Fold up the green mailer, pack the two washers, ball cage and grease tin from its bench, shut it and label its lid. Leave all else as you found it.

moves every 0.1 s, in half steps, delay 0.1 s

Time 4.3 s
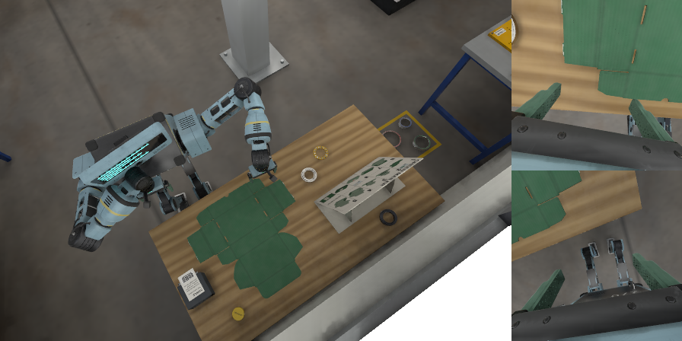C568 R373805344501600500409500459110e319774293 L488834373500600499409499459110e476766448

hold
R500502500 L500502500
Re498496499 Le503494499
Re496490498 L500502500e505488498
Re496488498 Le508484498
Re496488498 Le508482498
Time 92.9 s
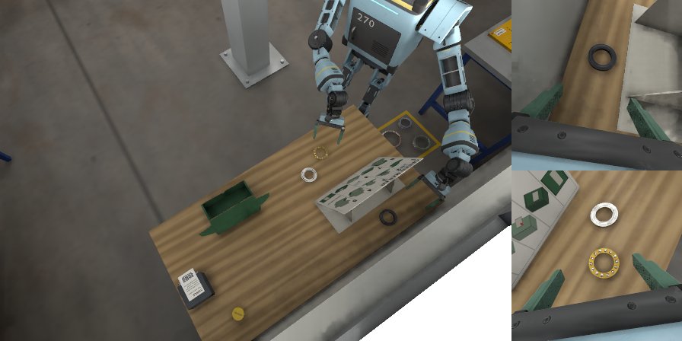C568 R566832417481579442405500531110e563781525 L661835341449579465444500583104e706788436

R498496499e481504497
Re479514498 Le509518500
Re475518496 L498494499499500502500e510520498
R499494497e473520495 Le513522498
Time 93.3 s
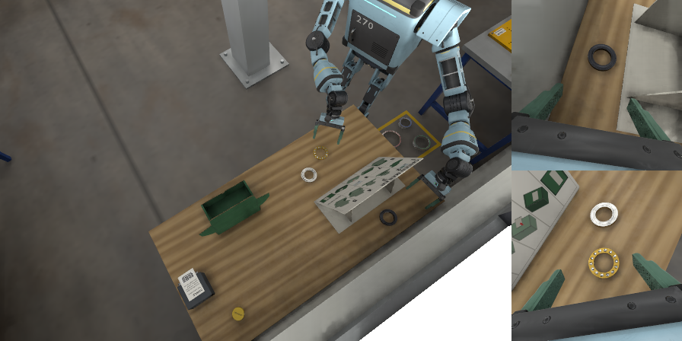C568 R566832417481579442405500531110e560782525 L661835341449579465444500583104e707790436

Re472526494 Le515524497
Re470530493 Le516526495
R498496499499500502500e468532492 L499494497e515528492
Re471534491 Le515530492
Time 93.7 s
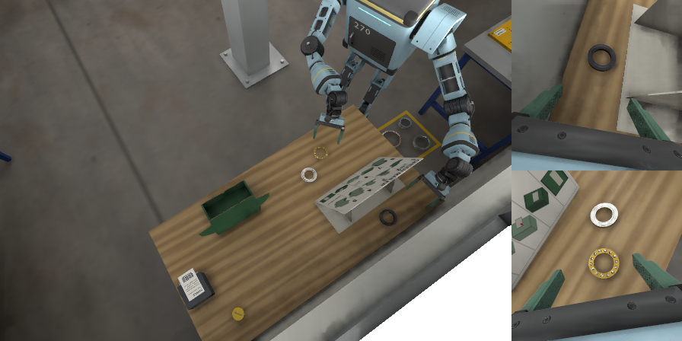C568 R566832417481579442405500531110e554788523 L661835342449579465444500583104e710796435

Re474536489 L498494499e515530492
Re477536488 Le514530491
Re480536487 Le512530490
Re482534488 Le510528490
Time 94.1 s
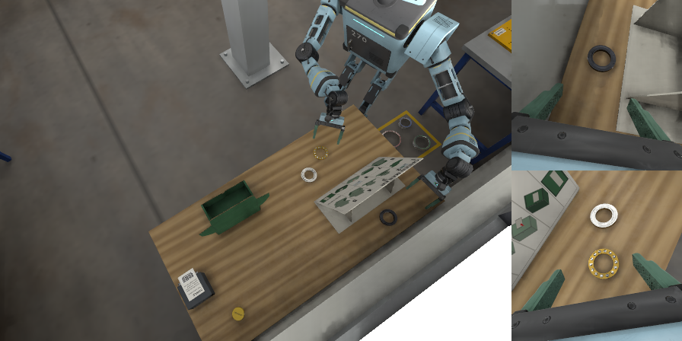C568 R566832417481579441405500531110e547798520 L661835341449579465444500583104e714804433

R498498499e484532487 Le509528491
Re486530488 L498498499e507526490
R498500499e489530487 Le506526492
Re490530488 Le505524491
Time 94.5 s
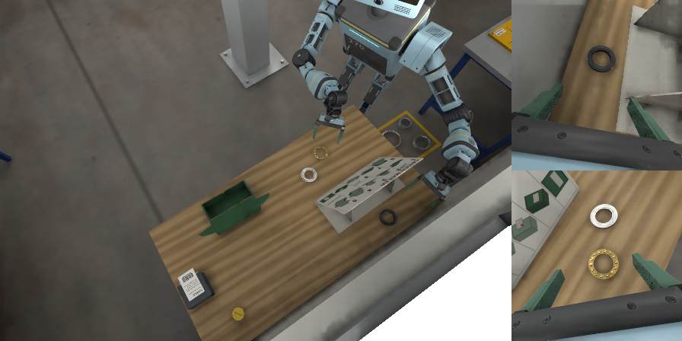C568 R566831417481579441405500530110e544805518 L661835341449579465444500583104e716810431

Re492528489 Le505524491
R501500498e492526489 L500500500e505524491
Re493526487 Le503524490
R500502500e495526488 Le503522490
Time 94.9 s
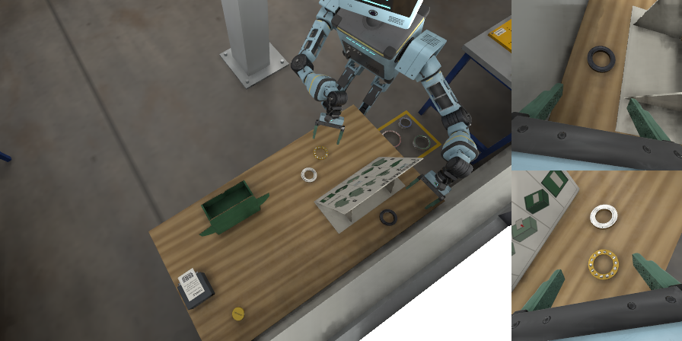C568 R566832417481579441405500530110e542811515 L661835342449579465444500583104e717815429

Re496520491 L500500500e502518492
Re498516492 Le501516494
Re498514492 L500502500e501514494
Re498512495 Le500512496
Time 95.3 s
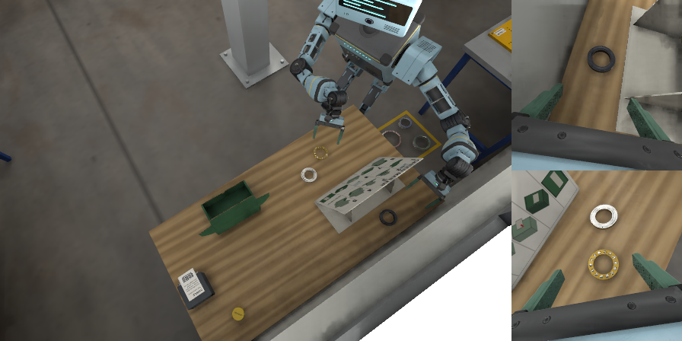C568 R566832417481579441405500530110e541814514 L661835342449579465444500583104e717818427

R498502499e498510495 Le500510496
Re499508497
R500504500
Re500502500 Le499502497
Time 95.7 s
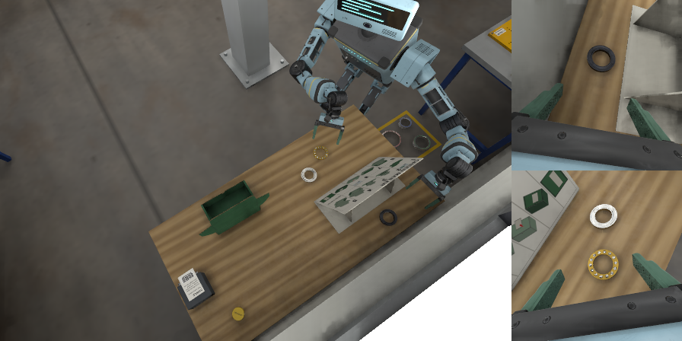C568 R566832417481579441405500530110e541817512 L661835342449579465444500583104e717820427

hold
hold
hold
R498524499501502498500 L473518483
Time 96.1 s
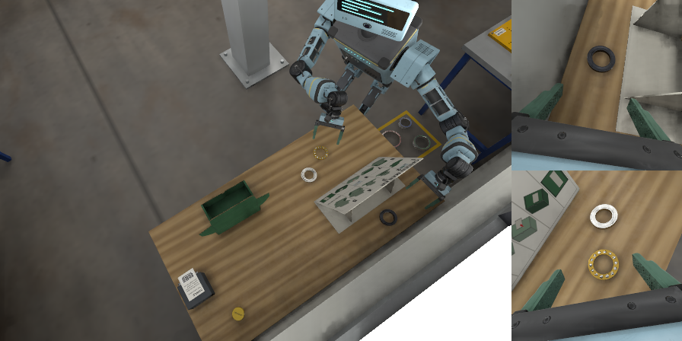C568 R566832417481579441405500530110e541817512 L661835342449579465444500583104e717821426

R496548500 L445534464
R493558496 L435540456
R493554496 L437540457
R497552494 L438542460
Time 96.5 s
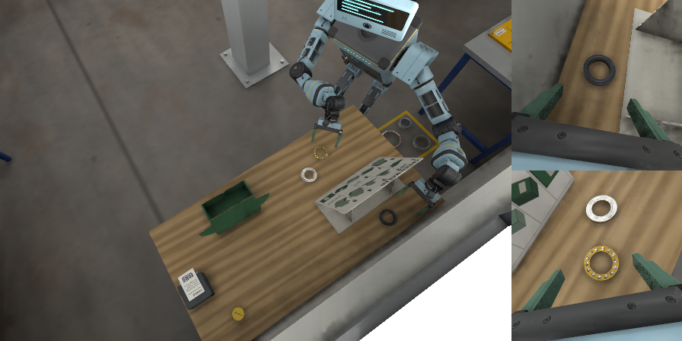C568 R565841417481579442405500531110e541821514 L649841334449579466444500583104e708822422

R495552488 L438544460500500500500
R493548480 L445554464
R493544476 L453560468
R494534477 L468548479
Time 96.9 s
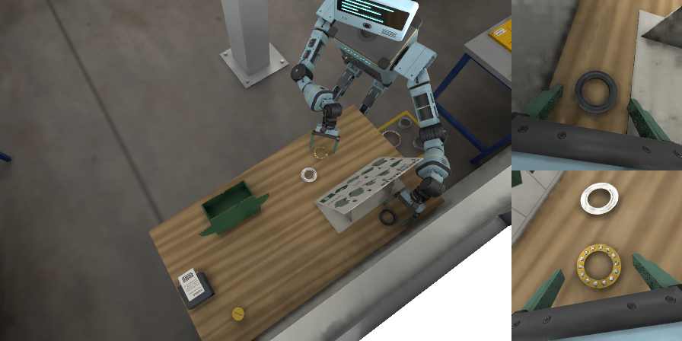C568 R563852413481579442405500531110e543826515 L636852326449579466445500583104e692824416

R495524484 L482528488
R498512492 L494514494
hold
L498504499
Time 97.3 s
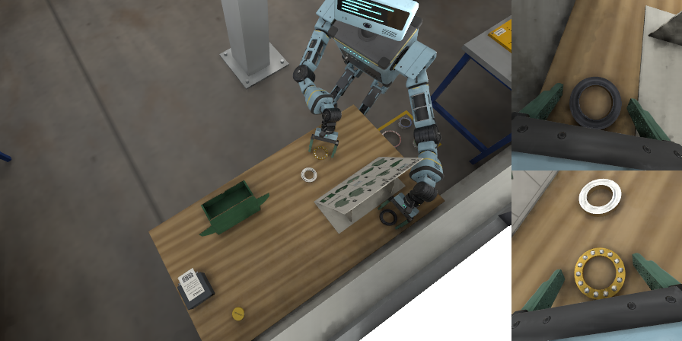C568 R563856411480579442405500532110e546827513 L633857324449579465444500583104e685825415

hold
R498506499499500497460 L500502500501500498463
R498506499499500497460
R498506499501500498460
R506506497499498497472
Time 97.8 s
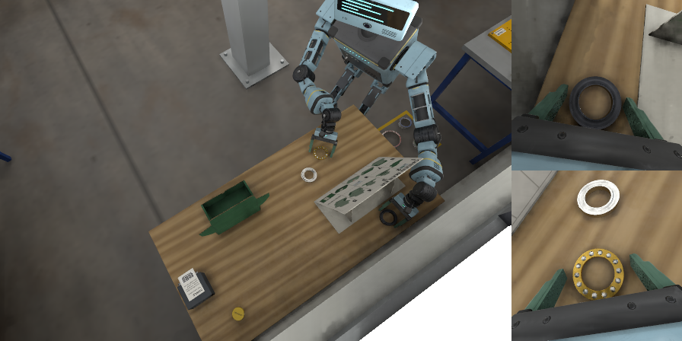C568 R562856411480579442405499532095e546827514 L633857324449579466444500583082e685825415

R505506498
hold
R500502500 L500500500
R500486500e493488496 L501486498
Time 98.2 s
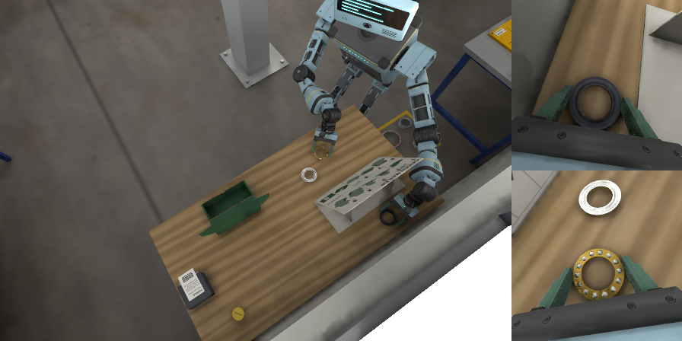C568 R562856410480579441405500532078e546827513 L633857324449579466444500583079e685825415

R502466501 L506468501
R502450510 L533456520499500502500
R506444519 L562454540
R508444523 L578456549
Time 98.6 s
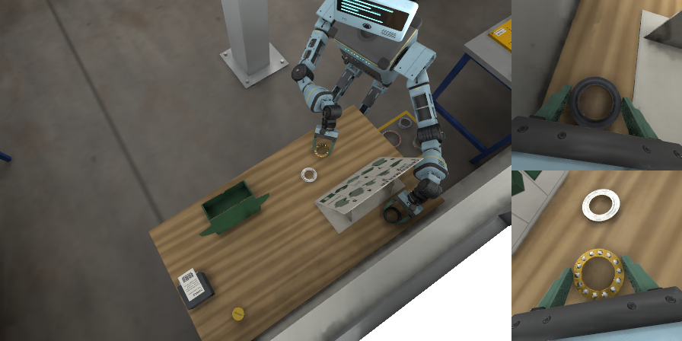C568 R563849412481579441405501531078e544824513 L638851326449579465444500583079e689824416

R507444522 L579458551
R504446522 L576458552
R506446523 L576458552
R508444523e488472498 L577456551500502500500
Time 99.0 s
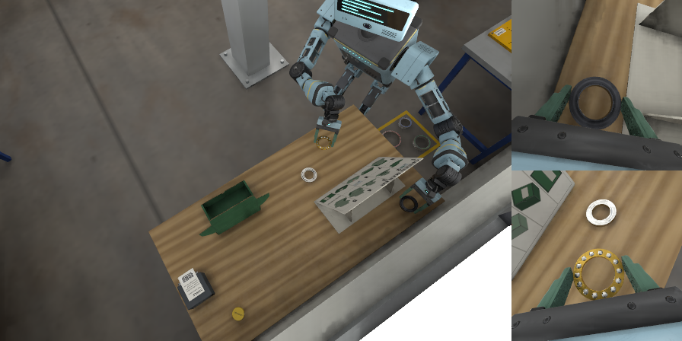C568 R565837417481579441405501531078e541821513 L655842338449579465444500583079e710823423

R507450520 L570460547
R502470513 L543476530
R500490504 L515492510
hold
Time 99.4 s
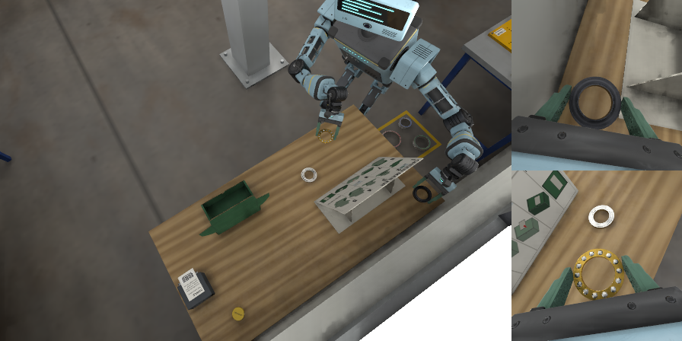C568 R566828421481579441405501531078e539816513 L668836346449579466444500583079e722821431

hold
hold
hold
hold
R502500501 L502498501
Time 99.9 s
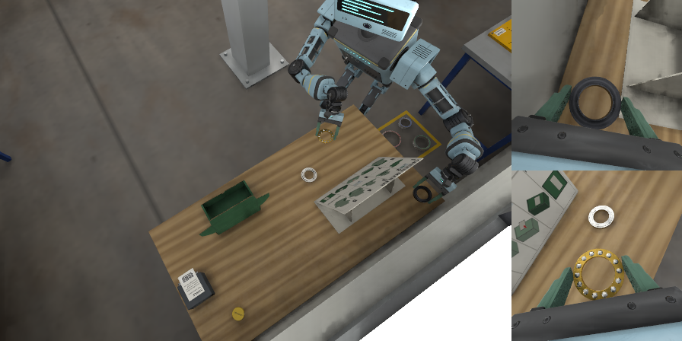C568 R566828420481579441405501531078e539816513 L668836345449579466444500583079e723821431

hold
hold
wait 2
L500500500
Re501494503 Le497500501
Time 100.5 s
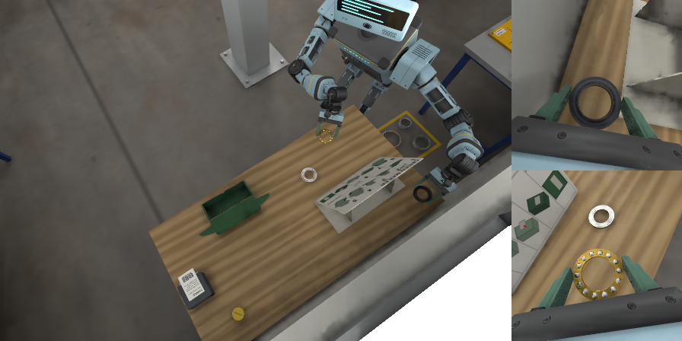C568 R566828421481579441405501531078e539816513 L668836345449579466444500583079e723821431

Re500492504 L500500500e496496503
R499502502e502492505 Le498492504
Re502492505 Le499492506
Re501486507 L500500500e499488506
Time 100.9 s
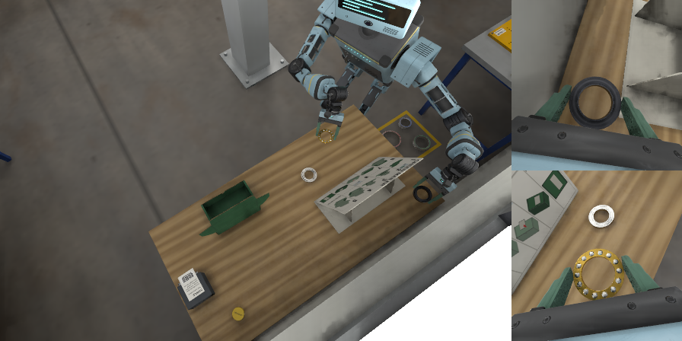C568 R566828421481579441405501531078e539814514 L668836345449579466444500583079e722820431

Re502484508 Le499486506
R500502500e504482509 L502502501e498486508
Re504482509 Le498484508
R502502501e506480510 Le498480508
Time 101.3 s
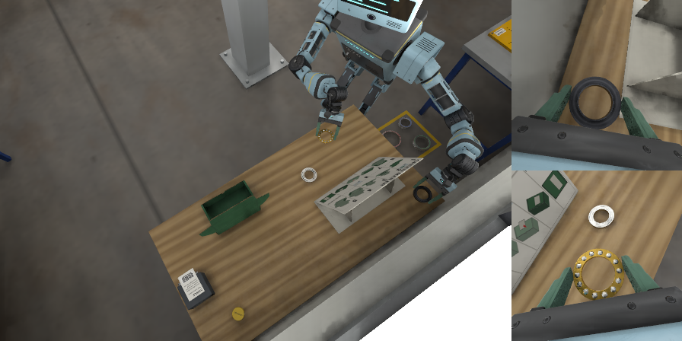C568 R566828420481579441405500531078e540811516 L668836345449579466444500583079e722817433

Re507476513 Le495478509
Re507472513 L502500501e495476509
R501502503e509474514 Le495476509
Re509472514 L502502501501500498500e494476508
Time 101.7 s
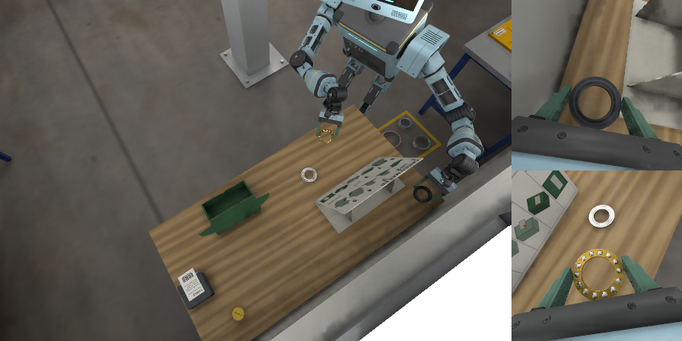C568 R566828420481579441405500531078e541806518 L668836345449579466444500583079e721812434

Re511470513 Le494474508
R501502503e513470514 L501502503e493474510
Re516466513 Le492474511
Re518464514 L502500501e490472510
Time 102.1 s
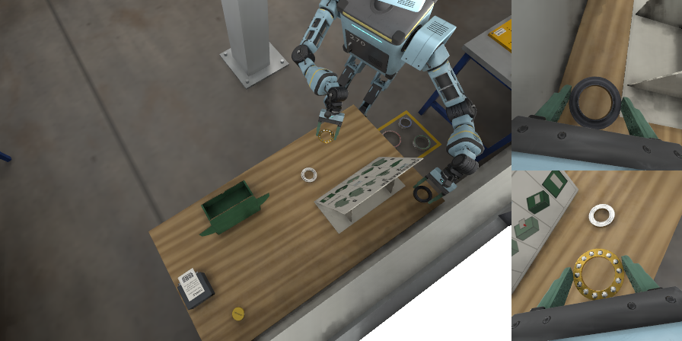C568 R566828421481579441405501532078e543799521 L668836346449579466445500583079e719807436

Re520462513 Le489470508
Re523462512 L502500501e488468510
R502500501e527460512 Le486468509
Re530460512 Le485470508
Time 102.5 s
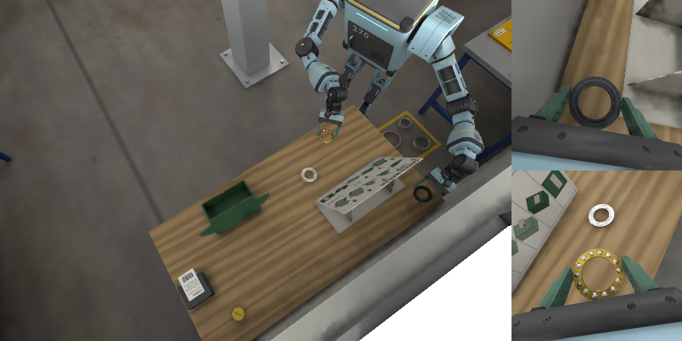C568 R566828421481579441405501532078e549789525 L668836345449579466445500583079e716798439

Re527466510 Le487472507
R501498503e525472509 L502500501e488476505
Re521478507 L502498501e491480504
Re520478504 L500494500e492482502
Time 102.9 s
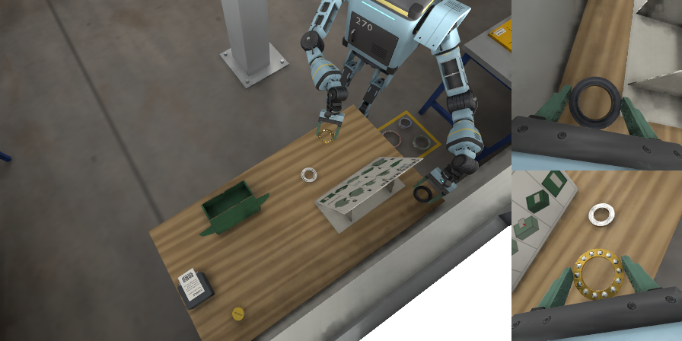C568 R566828421481579441405501532078e554784527 L668836346449579466445500583079e713794440

R500498500 L500496500e492488502
L498494499499498502500e495492502
hold
hold
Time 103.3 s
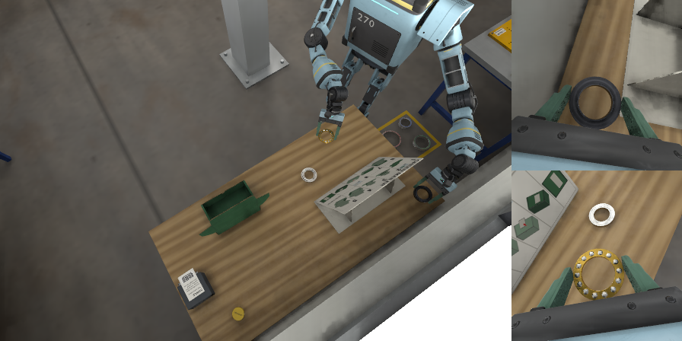C568 R566828421481579442405501532078e558780528 L668836345449579466444500583079e711791440

L502498501
hold
hold
hold
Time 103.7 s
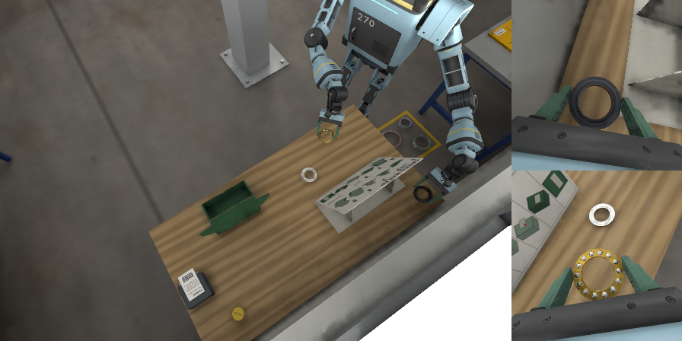C568 R566828421481579441405501532078e558780528 L668836346449579466444500583079e712791440

R483494536503504499500 L508492536e526526532
R468494572505510498500 L519486574e551548566
R461494590506512497500 L527484594498498499500e564546580
R458494600506514497500 L527480605500496500500e571536588
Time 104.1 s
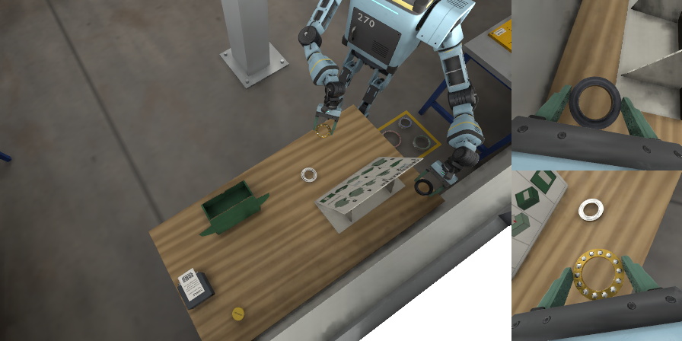C568 R561827433479581445407501537078e547782536 L672834359450579465443501582079e721799452

R452496610507516495500 L524482617e568532598
R449496616507516495500 L511484624500498500500
R449492616509516496500 L493482623500496500500
R453496618510516494500 L473482622502496501500
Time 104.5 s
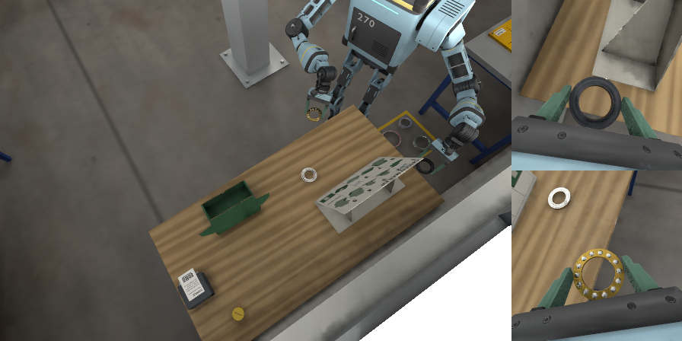C568 R552827455476584451411502546078e536785550 L675831382451579463441501581079e732804468

R453494618509516496500e452496590 L454482616502496501500
R453494618509516496500e454488594 L437484609
R453494618509516496500e462488596 L426486604500498500500
R453494618509516496500e469486599 L418486599500496500500
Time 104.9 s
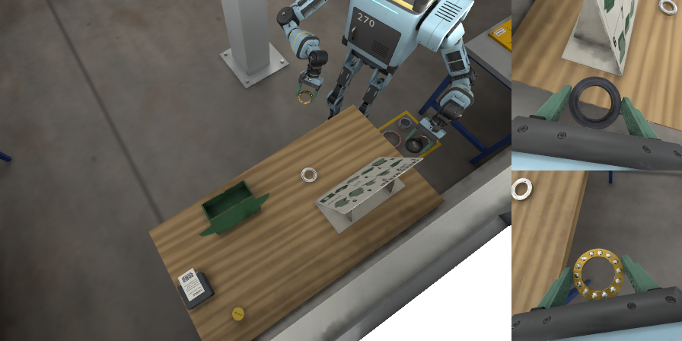C568 R542826481474588459418502557078e526785571 L665827407452579462438501579079e735809485

R455494619509516496500e473480601 L408490587e459534521
R456492620509516496500e478474604 L397502561501498503500
R457494618508516493500e485470608 L388510544502496501500
R457492618508518493500e492462609 L378506546500496500500
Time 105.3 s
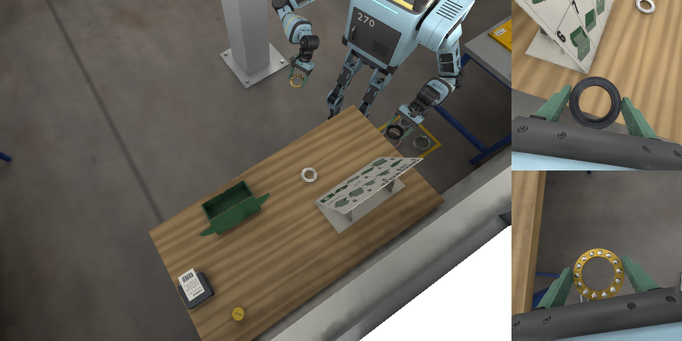C568 R533825507473591468425501566078e520781593 L644826423453579461436500577079e726816489

R464494605509516496500 L375496556
R480496559 L380484567499498502500e391534496
R493498517 L390476575e388528506
L402470577502498501500e394518511
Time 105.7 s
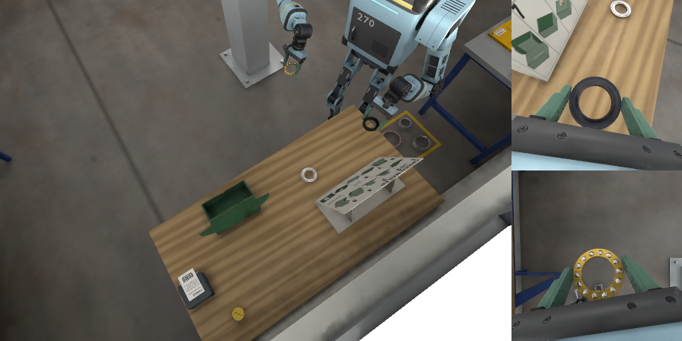C568 R527824524473593474431500572078e519774612 L617825437454579459434500575079e704824486

L407470573e390512523
L397478561500498500500e387504525
L386490548
L379490540
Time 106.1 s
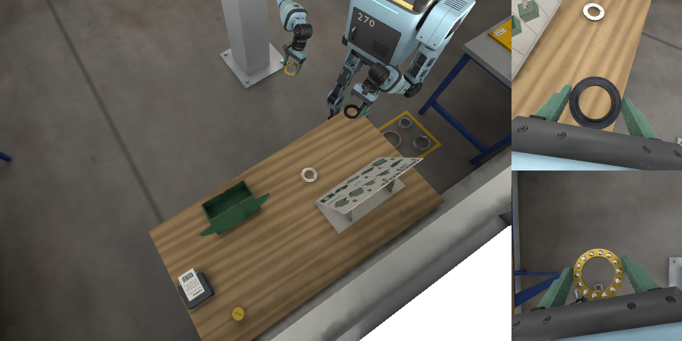C568 R527824524473593475431499572078e519774612 L595819452455579458433500574079e679827491

L379492540502498501500
L381490540e402474509
L397492536499498502500e421472499
L444496520e459482496
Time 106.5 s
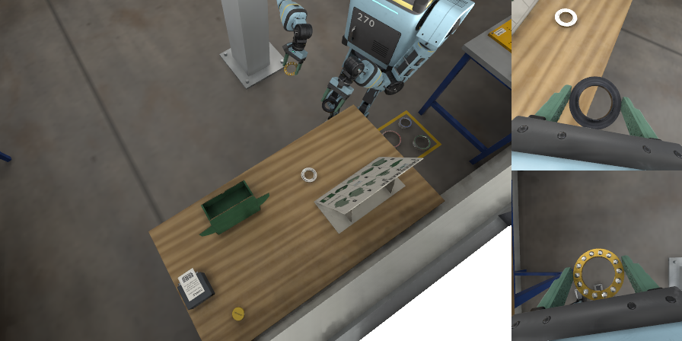C568 R527824524473593475431499572078e519774612 L569817461455579458432500573079e656823493

L486498506
hold
hold
hold
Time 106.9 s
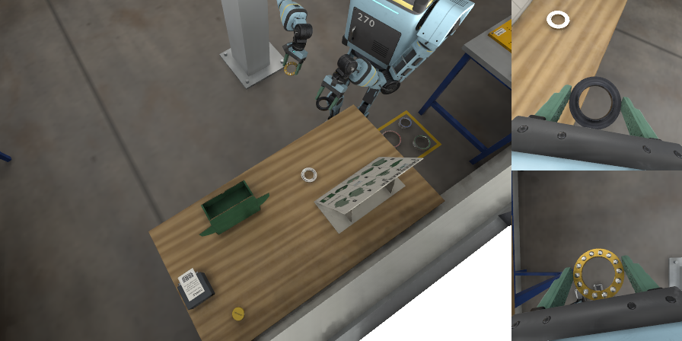C568 R527824524473593474431500572078e519774612 L564817463455579458431500573079e651820493

hold
Le500498487
L501500498e503496472
Le502496479
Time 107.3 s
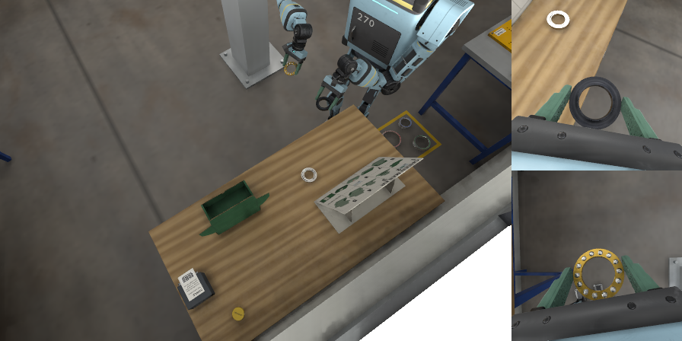C568 R527824524473593474431500572078e519774612 L564817463455579458431500573079e652820490

R500498500
L499498502
hold
hold
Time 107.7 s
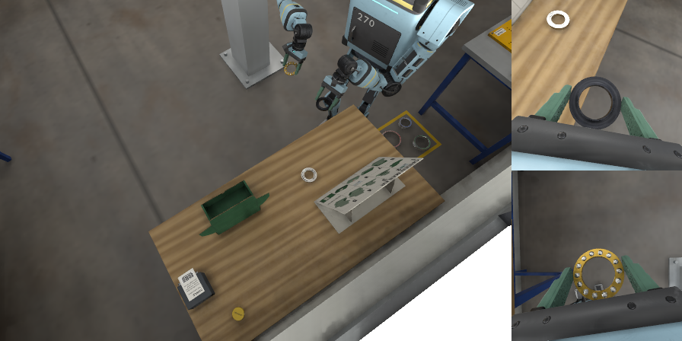C568 R527824524473593474431500572078e519774612 L564817462455579458432500573079e652820489

hold
B501499502
B503495508
B506489517
B510483526
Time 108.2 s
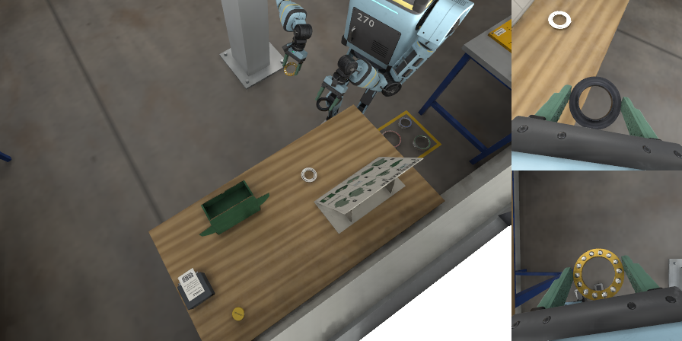C568 R526823522473593474430499571078e518774611 L565817461455579457430500572079e651820489

B513477533
B516473540
B518470545
B519468549
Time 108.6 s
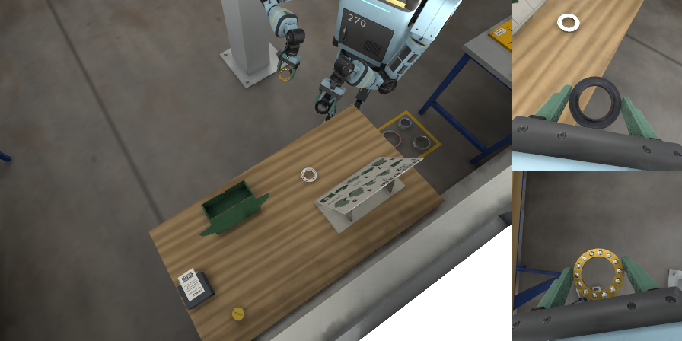C568 R517824513476593471422499563078e502774601 L563817457461579452423500564079e647820493

B520467551
B521466552
B521467551
B520468549
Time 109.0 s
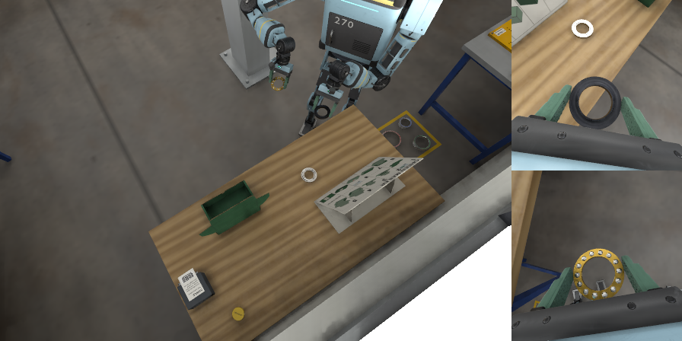C568 R508824497481593468413500550078e479774582 L561817449469579447414500551079e639820498

B518470545
B516474540
B513478534
B510482527
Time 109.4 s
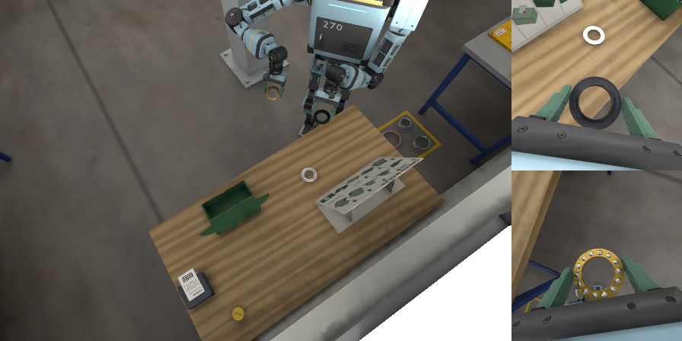C568 R501824481486593465407500537078e458774558 L561817441477579443407500538079e630820502

B507487519
B504493511
hold
B500499500
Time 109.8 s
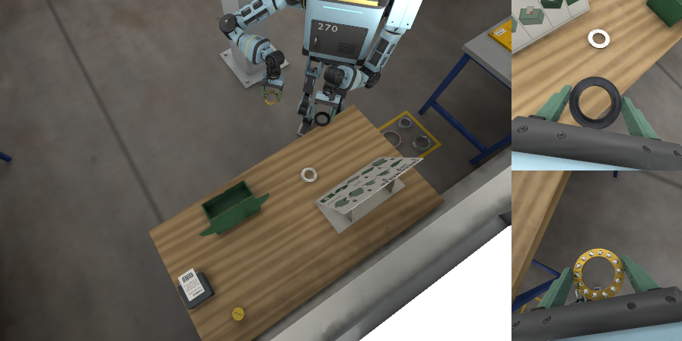C568 R499824477487593465406500533078e454774553 L561817439479579442406500534079e627820502

B501498501
B502495503
B503493504
B503492504
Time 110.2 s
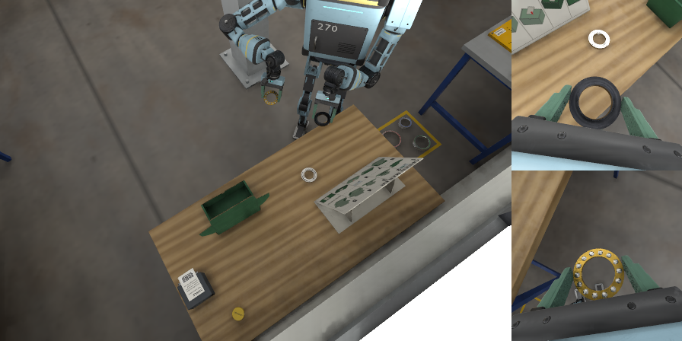C568 R498824476487593465405499533078e452774551 L560817439479579442406500533079e626820503

B504491505
B505489506
B505487507
B505486508
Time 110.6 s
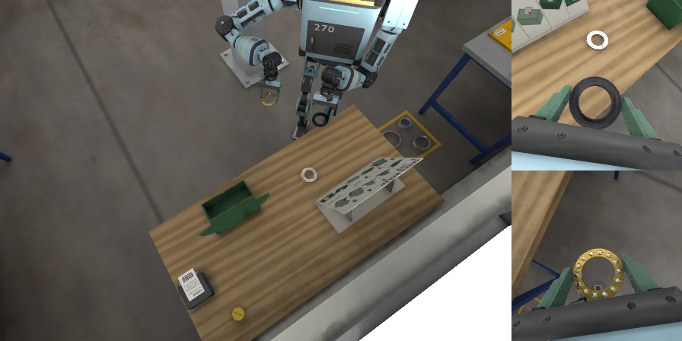C568 R495824475488593464405499531078e448774549 L558817438480579441405500532079e623820503

B506484509
B507483509
B508482510
B509480511
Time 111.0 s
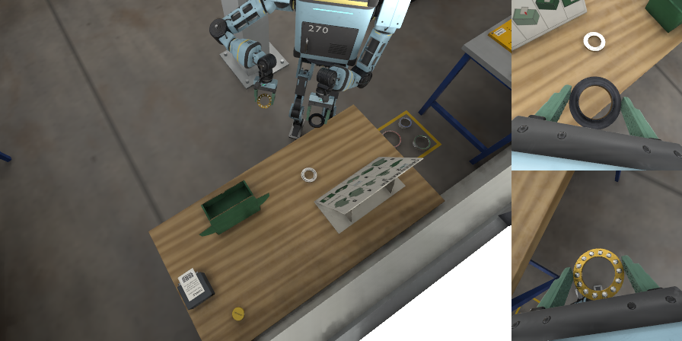C568 R489824471489593464404499528078e439774544 L552817437482579441404500529079e615820503

B509479512
B509478513
B510476514
B510474514
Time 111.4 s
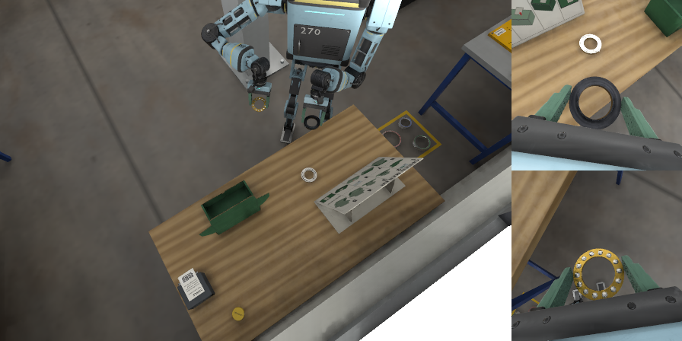C568 R482824466490593464403499524078e429774537 L547817434484579440403500525079e606820503

B511474514
B512473515
B512471516
B512470517
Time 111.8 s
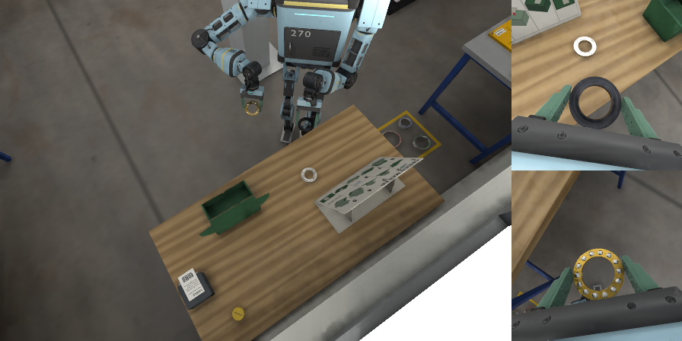C568 R473824460492593463402499520078e416774528 L539817431487579440402500521079e595820503

B513469518
B514468518
B514467518
B514467519
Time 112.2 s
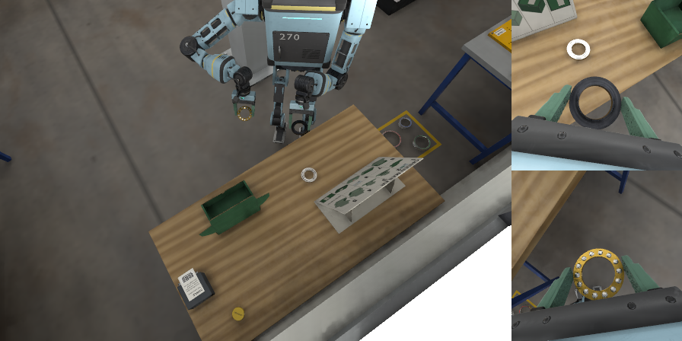C568 R464824453494593463401499515078e406774520 L531817427490579439401500516079e586820502

B514466520
B515465520
B515464520
B516463520
